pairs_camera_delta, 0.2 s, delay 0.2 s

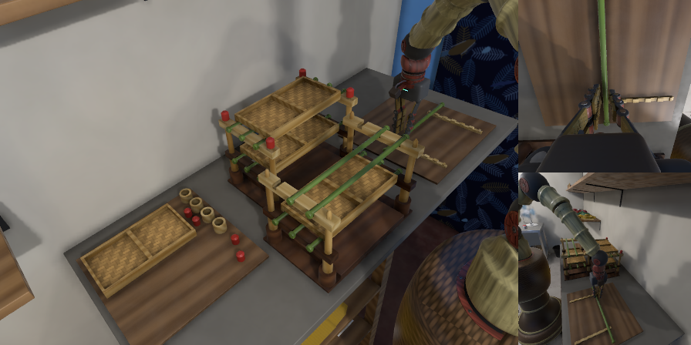R 459 -141 1224, 10 74 66, 67 44 -60, 17. Base. Camera 811, -10 -74 -67

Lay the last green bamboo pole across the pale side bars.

position x=+3 y=+16 z=+13 | base forward=+0 left=+0 turn_left=+0.0
